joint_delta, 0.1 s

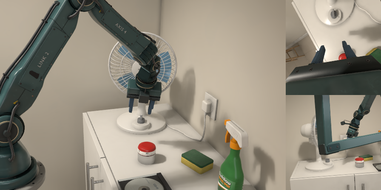R joints 31 31 106 -28 33 -42, 460 -144 957, 30 28 -91, 49 -87 -10, 56. Camera -497 -619 1426, 84 41 -36, 45 -89 3

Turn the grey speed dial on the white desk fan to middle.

R508561461437461448500
